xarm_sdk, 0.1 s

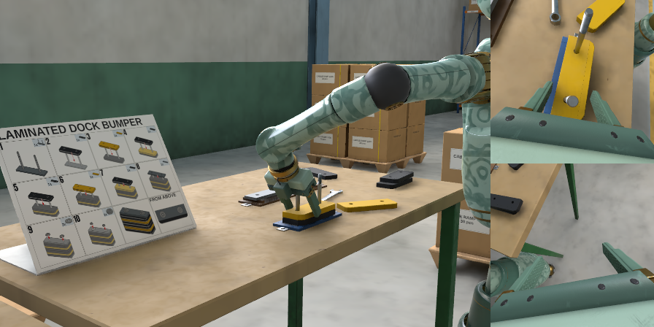R 408 -482 147, 44 37 -82, 64 -77 0, 110. L 340 504 40, 8 -56 -82, -99 -13 0, 72. Base. Camera -619 1566 403, 73 -66 -17, -67 -74 0
right.set_servo_cartesian([407.7, -481.8, 146.8, -179.8, -34.8, 39.8])
right.set_gripper_position(850)
left.set_servo_cartesian([340.2, 503.7, 40.3, -179.7, -34.7, -82.5])
left.set_gripper_position(559)
base.move(0.0, 0.0, 0.0)

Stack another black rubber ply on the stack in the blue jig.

right.set_servo_cartesian([407.5, -482.0, 146.9, -179.8, -34.8, 39.8])
left.set_servo_cartesian([339.8, 517.8, 57.0, -179.7, -34.7, -82.5])
base.move(-0.2, -0.2, 0.0)
